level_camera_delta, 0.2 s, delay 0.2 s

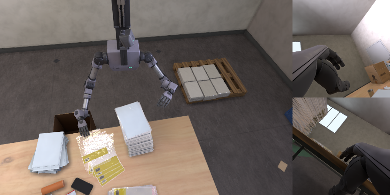R -461 1631 742, 34 64 -69, 29 -77 -57, 84, tips 15 -3 124, 25 96 125, 5 97 126, -15 97 122, -38 95 107. L 162 1171 786, -56 45 -70, 6 86 50, 40, tips 15 -19 124, 23 -74 126, 5 -75 125, -13 -75 122, -34 -75 109. Base. Camera 1608, 5 81 59, 100 -6 0

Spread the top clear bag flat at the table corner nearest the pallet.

R499503501t500500500i500500500m500500500r500500500l500500501 L500500500500500500501t500500500i500500500m500500500r500500500l500500500 B500500500
